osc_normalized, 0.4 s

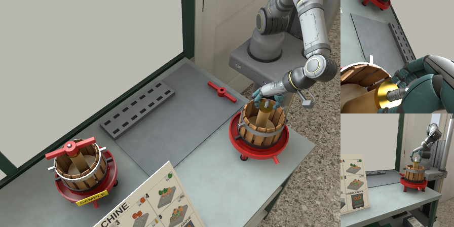R 404 230 226, -5 -3 -100, 50 -86 0, 38, tips 12 12 105, 20 63 105, 5 63 105. Base. Camera 1014 494 1024, -37 -46 -80, -73 69 -6

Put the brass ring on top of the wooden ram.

[0.000, 0.000, 0.000, 0.000, 0.000, 0.000, -0.28, -0.001, -0.056, 0.001, 0.000, 0.052, 0.001, 0.000, 0.053, 0.002, 0.000, 0.000, 0.000]
